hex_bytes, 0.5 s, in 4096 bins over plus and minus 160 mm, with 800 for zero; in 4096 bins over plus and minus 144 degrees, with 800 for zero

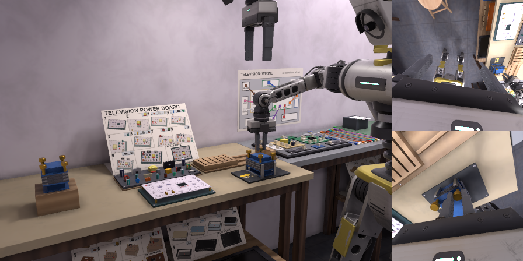R 273 385 1372, 0 100 0, 98 0 19, 19. L 152 -3 834, 0 100 0, -19 0 98, 110. Base. Camera 489, 0 22 98, 100 2 0

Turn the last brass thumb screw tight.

80C8028027FF7FEB92E7A800800800800800800000800800800
